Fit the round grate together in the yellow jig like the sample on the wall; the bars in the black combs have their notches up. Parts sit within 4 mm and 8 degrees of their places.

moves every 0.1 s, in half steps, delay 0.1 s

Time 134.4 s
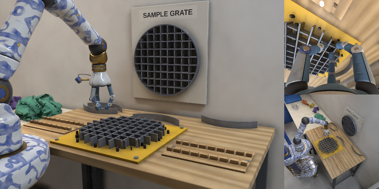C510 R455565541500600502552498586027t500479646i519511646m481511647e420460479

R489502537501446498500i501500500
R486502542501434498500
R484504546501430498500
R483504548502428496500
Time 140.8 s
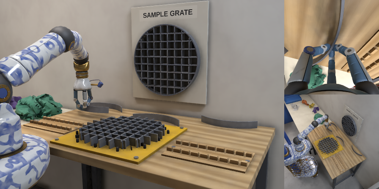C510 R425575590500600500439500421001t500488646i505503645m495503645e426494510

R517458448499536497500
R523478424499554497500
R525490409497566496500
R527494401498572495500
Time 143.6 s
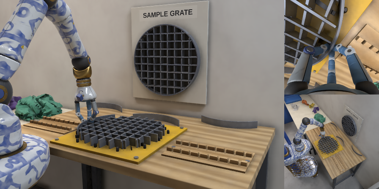C510 R442579533507600495415509552001t500488646i505503645m495503645e422460479

R502476501t500499500i501500500m499500500
R501456507502504501500t500499499i501501500m499501500
R502448542508520498500t500499499i501501499m499501499
R506456581517538493500t500494500i507504500m493504500
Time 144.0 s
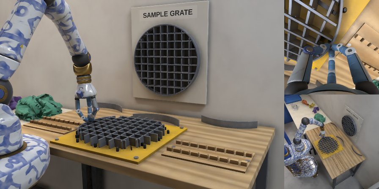C510 R442574534507600496416508553004t500487646i507504646m493504646e421459476

R507476611526552494500t500488501i513507501m488507501
R508492623531558494500t500490501m488507501
R510502628532560495500t500495501i509505501m491505501
R509504633536562497500
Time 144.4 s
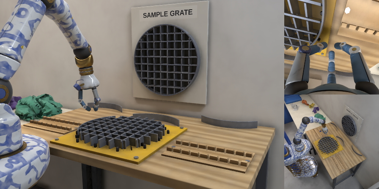C510 R444568555512599508439501579025t500476646i517510647m484510646e419462483

R509502633538562501500
R509502630539560503500
R509502630540558506500
R509502633542556507500
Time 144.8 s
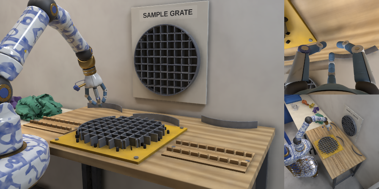C510 R446569583519595525480479596032t500476647i521512647m479512646e416471497

R509502633543556510500
R510504628542554511500
R511508622541548513500
R512514611536540513500
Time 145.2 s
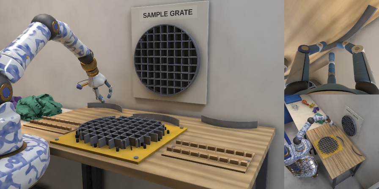C510 R448569611526587541521453586032t500476647i521512647m479512646e412487511

R513524580525526509500
R512528550514512503500
R510520524
hold
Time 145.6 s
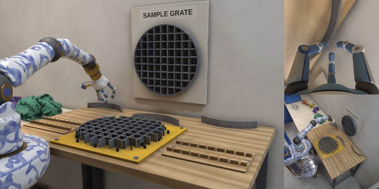C510 R451573629529582550541442571032t500476647i521512647m479512646e412506520

hold
hold
R500516500t500504500i497498500m502499500
R500530500503502499500t500506500i495497500m504498500
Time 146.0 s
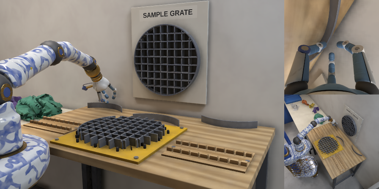C510 R451574630530581551541441570032t500476647i521512647m479512646e412507520

R500536500t500506500
R500530500t500506500i495497500m504497500
R501520498t500506500i495497500m504497500
Rt500506500i495497500m504497500
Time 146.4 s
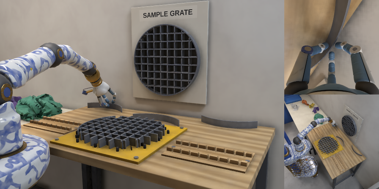C510 R451581630530580552541440569022t500482647i516509647m483510647e412510521

Rt500501500i495497500m504498500
Ri494497499m505498500
Rt500499499i494497499m505498500
R500500500i494496499m505497500
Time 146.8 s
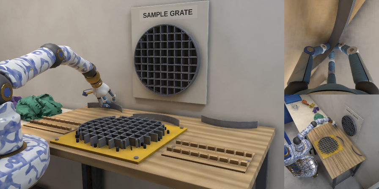C510 R451582630530580552541440569013t500485647i512507648m487508647e412510521

Ri494496499m505496499
Ri494496499m505496499
Rm506496499
Ri497497498m504497499
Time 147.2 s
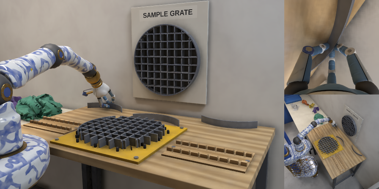C510 R452582630530580552541440569008t500484647i507506648m491506648e412510521

Rt500506497i491493494m508494495
hold
Rt500507497i491493494m508494494
Rm507495495
hold
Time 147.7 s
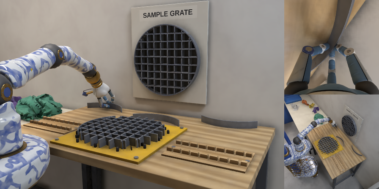C510 R451582630530580551541440569005t500485646i506505647m493505647e412510521

R500498500
R500492500
R500484500500500500500
R500478500
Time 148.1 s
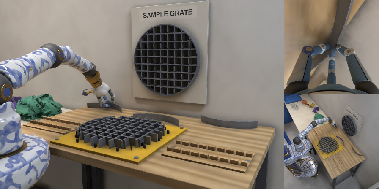C510 R451581629530580551541441569004t500485646i506504647m493505646e412510521

R500474500
R500462500500498500500t500507497i491495495m508496496
R500446500t500508497i490495494m509496495
R503416495499500502500t500509497i489494494m510496495
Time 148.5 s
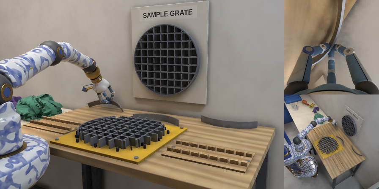C510 R451575630530581551541441569003t500485646i505502646m493502646e412508520

R510400482496502503500t500510496i488494493m511495494
R533424448487500507500t500511495i487494492m512495493
R555464412480500512500t500512494i486493491m513494492
R567492395476500514500i485492490m514494491
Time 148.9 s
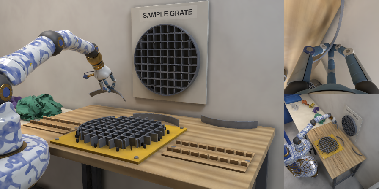C510 R456559622527584547543446573002t500485647i505502646m493502646e414498517

R568502392473500515500t500513493m515493490
R568508392473500515500i484491489m516493490
R568508392473500515500t500514493i483491488m517492489
R567506391473502515500t500515492i482490487m518492488
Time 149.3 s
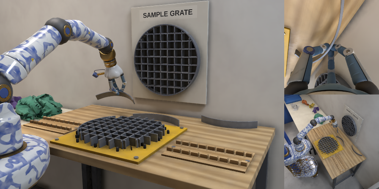C510 R470560599518593531547464580001t500486647i504502646m494502646e424488507

R568506389473502515500t500516492i481489486m519491487
R568508392473500515500t500516491i480489485m520490486
R569508390473500517500t500517490i479488483m520490485
R569508390473500517500t500518490i478488483m521489484
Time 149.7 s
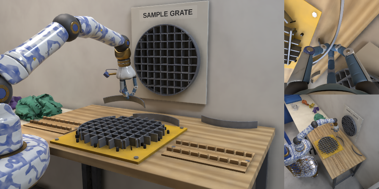C510 R484561576508599514550484585000t500486647i503502646m496502645e434485501

R568508392473500515500
R566512397474502513500
R557518408477502513500
R538528439484500509500
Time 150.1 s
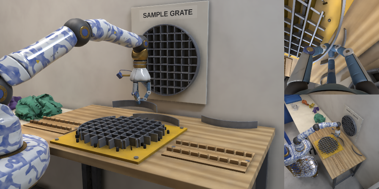C510 R497564554497600497551504586000t500486647i503502646m496502644e444490496

R519532469m519490486
R504522489
R500506496
hold
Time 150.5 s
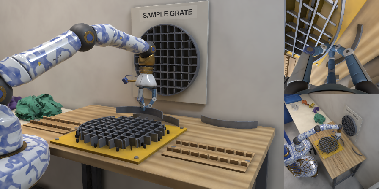C510 R501569548494599492551510586000t500486647i503502646m496502644e449494495

hold
hold
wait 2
R498500499
hold
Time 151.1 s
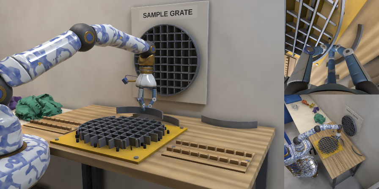C510 R501569548494599491551510586000t500486647i503502646m496502644e448494495

hold
hold
R503508499501496503500
R503520499502494505500
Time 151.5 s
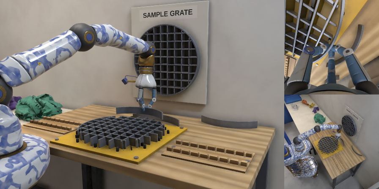C510 R501569548494599491551510586000t500486647i503502646m496502644e448494495

R502528501502494505500
R500530500
R500530500
R500526500
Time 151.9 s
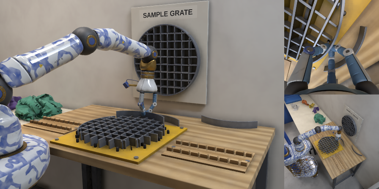C510 R501575548492599492547511587000t500486647i503502646m496502644e450497495

R498514499
hold
hold
R500498500
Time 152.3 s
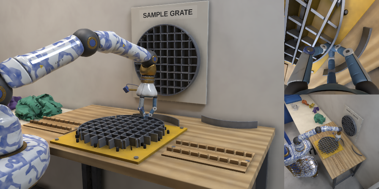C510 R501579548492599492547511587000t500486647i503502646m496502644e451498496

Rt500514493i484490488m514492490
Rt500505498i494497497m505497497
R500494500t500499500i501500500m499500500
R500482500t500499500i501501500m499501500
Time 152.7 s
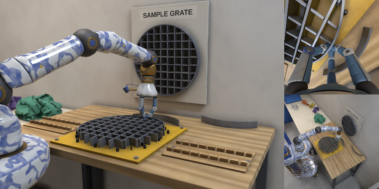C510 R501579548492599492547511587000t500486647i503502646m496502645e451498496

R500468500t500498500i502501500m498501500
R498452499t500498499i502501499
R498444499500500500500t500495499i506503499m494504500
R500452500t500492500i512507500m490507501
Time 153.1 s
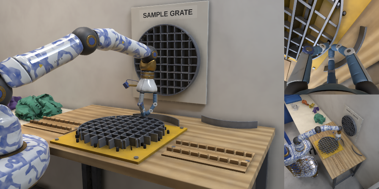C510 R501573548492599492547511587005t500483647i506504647m493503645e450496495

R501466498t500495500m490507501
R501484498500500500500t500499500m492505501
R500494500
Rm498501501
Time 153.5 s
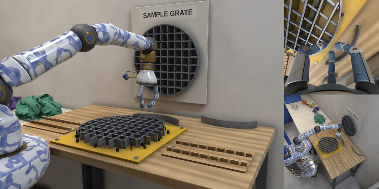C510 R501565548492599493547510588025t500477647i517510647m484510646e449494494

hold
hold
B500496500
B500488500
B500478501
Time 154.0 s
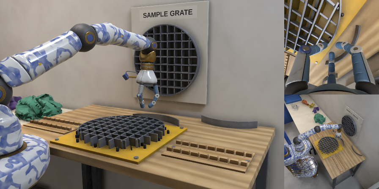C510 R501565548492599493547510587027t500478646i518511647m482511647e450494494

B500469501
B500462501
B500455502
B499450502
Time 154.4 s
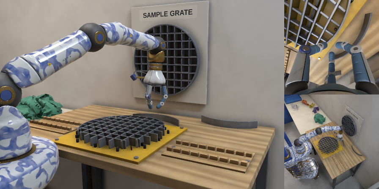C510 R512565542492599493547510588027t500478646i518511647m482511647e460494488

B499445502
B500443502
B500442502
B499442501
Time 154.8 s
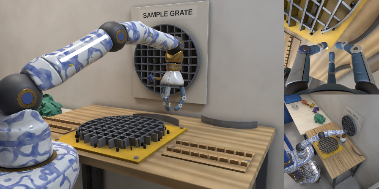C510 R530565530492599493547510588027t500478646i518511647m482511647e479494477

B499444501
B500448502
B500452502
B500459501
